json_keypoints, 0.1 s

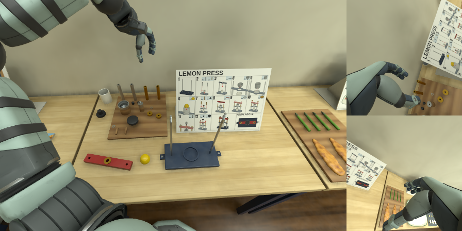R 520 -213 1375, 0 0 -100, 100 0 0, 81, tips 13 -10 103, 18 89 104, 3 90 105, -11 90 102. L 525 336 1225, 0 0 -100, -100 0 0, 50, tips 13 -7 104, 20 -68 106, 5 -71 105, -8 -33 56. Base. Head 26 49. Camera 124 36 1479, 59 29 -76, 44 -90 0
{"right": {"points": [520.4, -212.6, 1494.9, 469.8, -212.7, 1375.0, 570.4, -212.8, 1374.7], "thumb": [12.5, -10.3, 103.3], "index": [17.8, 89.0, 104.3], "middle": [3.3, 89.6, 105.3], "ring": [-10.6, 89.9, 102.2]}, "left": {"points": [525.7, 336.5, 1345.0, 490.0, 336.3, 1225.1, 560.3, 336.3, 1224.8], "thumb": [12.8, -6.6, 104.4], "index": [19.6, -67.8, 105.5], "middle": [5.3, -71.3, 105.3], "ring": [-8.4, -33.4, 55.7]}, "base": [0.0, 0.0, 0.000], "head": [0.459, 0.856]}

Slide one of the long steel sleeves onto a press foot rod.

{"right": {"points": [520.0, -212.9, 1494.9, 469.5, -213.0, 1375.0, 570.1, -213.0, 1374.9]}, "left": {"points": [541.5, 372.9, 1308.9, 512.1, 372.8, 1188.9, 571.0, 372.9, 1188.9], "thumb": [12.8, -11.6, 104.4], "index": [19.6, -62.8, 105.5], "middle": [5.3, -66.3, 105.3], "ring": [-8.4, -33.4, 55.6]}, "base": [0.1, 0.0, 0.000], "head": [0.457, 0.855]}
